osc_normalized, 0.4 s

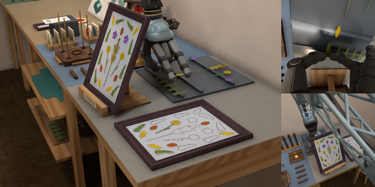R 725 129 41, 2 -12 -99, 23 -97 12, 8, tips 0 -18 158, 30 118 163, 0 13 160, -30 119 162. Camera 252 -1013 560, 30 85 -44, 93 -36 -4

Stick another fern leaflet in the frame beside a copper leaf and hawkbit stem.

[0.139, -0.519, 0.103, 0.090, 0.022, 0.161, 0.92, 0.000, 0.000, 0.000, 0.000, 0.000, 0.000, 0.000, -0.006, 0.002, 0.000, 0.016, -0.013]
